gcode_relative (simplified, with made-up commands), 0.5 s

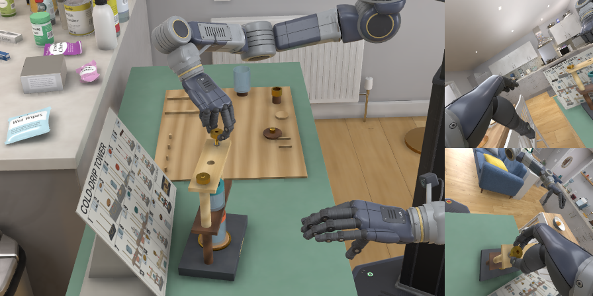R 491 -430 290, 0 0 -100, 23 97 0, 23, tips 15 27 125, 24 64 125, 6 66 125, -10 43 56, -22 41 51. L 712 -67 289, 26 -68 -69, -43 56 -71, 96, tips 15 12 123, 21 -106 124, 4 -106 125, -13 -107 122, -28 -104 102. Base. Camera 1501 203 1013, -72 -44 -54, -50 86 -3

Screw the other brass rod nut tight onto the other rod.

T1 G91 G1 X-0.9 Y0.2 Z-7.2 A0.0 B0.0 C0.0 S7.1
T2 G91 G1 X-0.4 Y0.2 Z0.3
